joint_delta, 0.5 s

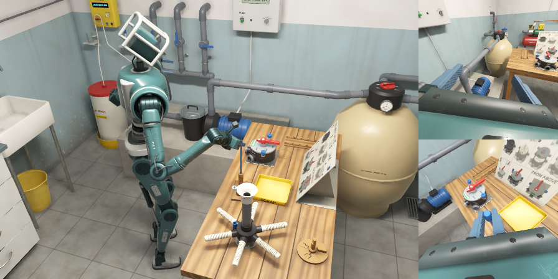R joints -2 39 20 119 -113 71 -21, 467 -332 1057, 70 42 -58, 50 -86 -1, 16. L joints -45 17 84 119 117 -67 109, 213 536 1143, 97 -11 -20, -16 -94 -28, 110. Torso joints 493. Base. Camera 81 -1753 2058, 13 82 -55, 98 -18 -4

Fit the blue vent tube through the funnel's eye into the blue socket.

R571582578523574603593498 L500500501500500500500500 B500500500
